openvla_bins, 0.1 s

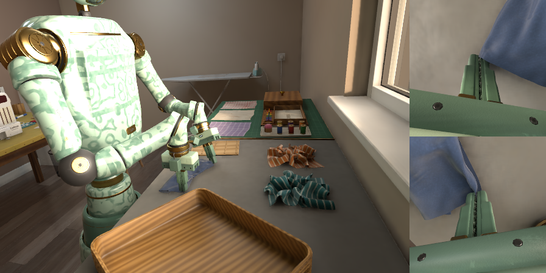R -71 165 871, 8 94 32, 93 4 -37, 2. L 33 95 1047, 33 94 -5, -77 30 56, 1. Base. Camera 454, -8 -94 -33

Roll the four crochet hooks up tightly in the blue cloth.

128 128 127 128 131 129 0 128 129 128 127 128 126 0 128 128 128
